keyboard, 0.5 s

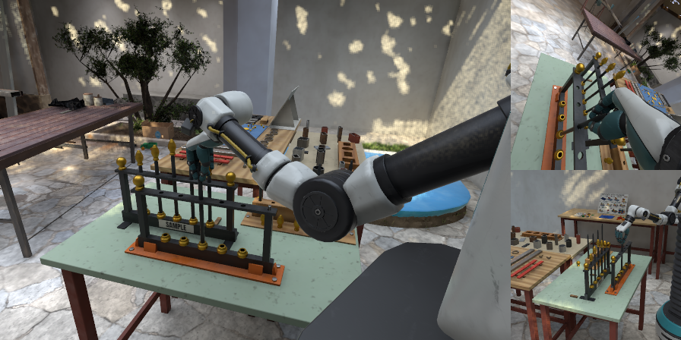R -134 308 710, -2 100 5, -71 -5 70, 3, tips 14 38 124, 21 56 126, 4 54 125, -12 49 122, -28 52 109. Base. Camera 585, 1 38 93, 100 -4 0

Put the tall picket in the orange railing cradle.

> f12 s1 x3
